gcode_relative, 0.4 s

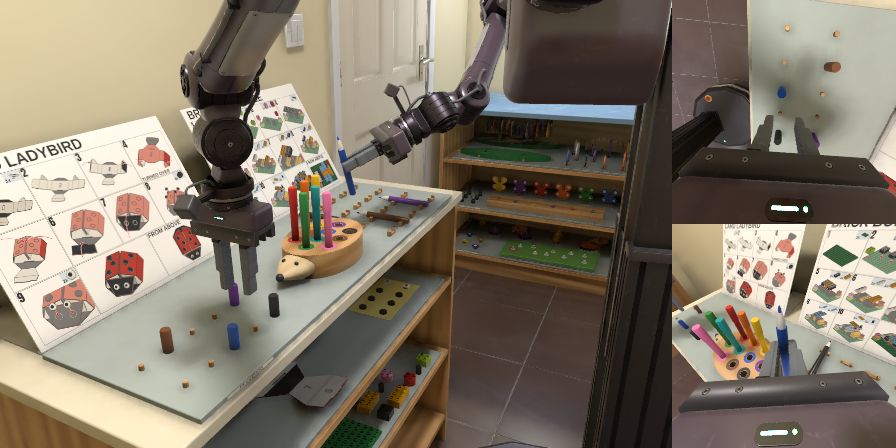R 434 -146 161, 80 41 -44, 45 -89 0, 13. L 475 272 98, 0 0 -100, 98 -20 0, 30. Base. Camera 108 921 468, 30 -88 -36, -95 -30 -3

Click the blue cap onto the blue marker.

T1 G91 G1 X0.0 Y0.7 Z0.1 A0.0 B0.0 C0.0 S0.0
T2 G91 G1 X-0.2 Y27.5 Z-17.3
